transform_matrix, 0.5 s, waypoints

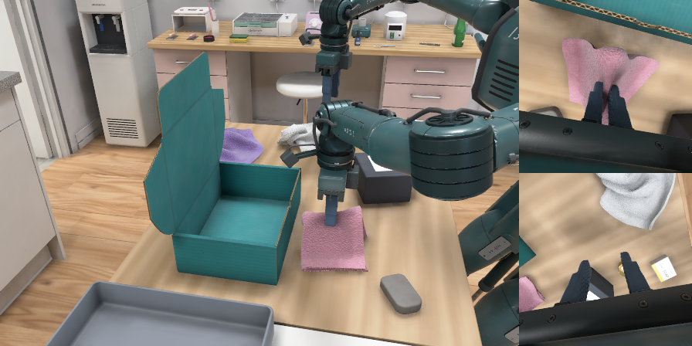R 459 -190 984, 1 0 -100, -26 -96 0, 43. L 417 192 878, 1 0 -100, 0 -100 0, 9. Base. Camera 369 949 1411, 21 -84 -50, -97 -22 -3
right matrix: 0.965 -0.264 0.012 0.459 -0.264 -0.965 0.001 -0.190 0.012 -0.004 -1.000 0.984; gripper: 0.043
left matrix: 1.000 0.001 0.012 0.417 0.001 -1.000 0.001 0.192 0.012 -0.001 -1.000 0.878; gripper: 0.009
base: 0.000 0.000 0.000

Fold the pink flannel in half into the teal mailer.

left matrix: 1.000 0.002 0.010 0.421 0.002 -1.000 0.002 0.195 0.010 -0.002 -1.000 0.966; gripper: 0.005
